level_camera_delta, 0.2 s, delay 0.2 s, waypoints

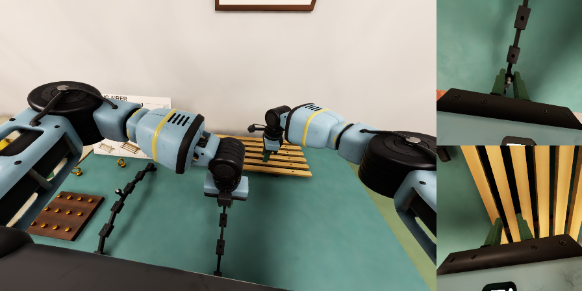R 212 493 441, -1 100 -1, 14 1 99, 31. L 21 444 202, 0 100 -1, 99 0 -12, 17. Base. Head 8 44. Camera 564, 0 69 72, 100 0 0

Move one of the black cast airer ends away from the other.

R499507504500501499500 L568508490500500498483 B499500500 E501500
